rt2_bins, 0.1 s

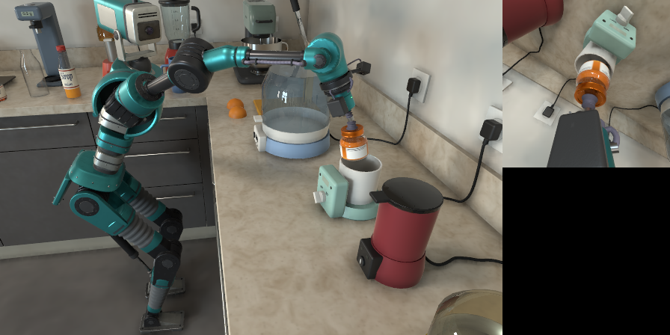R 601 -485 202, 40 -20 -89, -60 68 -42, 0. Camera 276 -1153 530, 12 85 -51, 99 -14 -1

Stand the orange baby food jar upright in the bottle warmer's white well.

0 130 128 128 128 128 128 255
